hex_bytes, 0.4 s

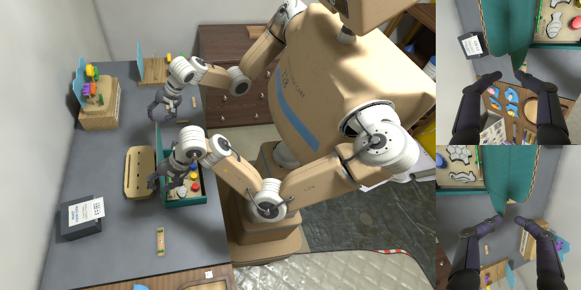R -181 698 638, -43 90 -8, -89 -43 -15, 22, tips 0 -19 146, 0 19 147. L -132 696 349, -43 90 -7, 88 44 15, 22, tips 0 19 146, 0 -19 147. Base. Camera 926, 5 80 60, 100 -7 0

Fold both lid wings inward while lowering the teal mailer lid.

80B78C90F7FB803810D5F8008208008007E27FE7F4862915800800800D688007D77F98008227FF800800800
